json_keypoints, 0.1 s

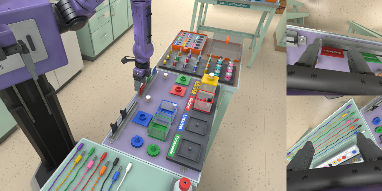R 355 -47 410, 0 0 -100, 0 100 0, 94. L 225 458 51, -7 -4 -100, -44 90 0, 62. Base. Camera 840 -46 704, -56 48 -68, 65 76 0
{"right": {"points": [355.4, -46.7, 529.6, 355.4, -103.7, 409.6, 355.5, 10.3, 409.7]}, "left": {"points": [233.4, 461.8, 171.0, 207.5, 494.2, 51.2, 243.2, 420.9, 51.4]}, "base": [0.0, 0.0, 0.000]}

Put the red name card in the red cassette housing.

{"right": {"points": [355.4, -47.5, 529.6, 355.4, -104.5, 409.5, 355.5, 9.5, 409.6]}, "left": {"points": [233.7, 461.2, 166.0, 208.1, 493.9, 46.3, 243.7, 420.5, 46.4]}}
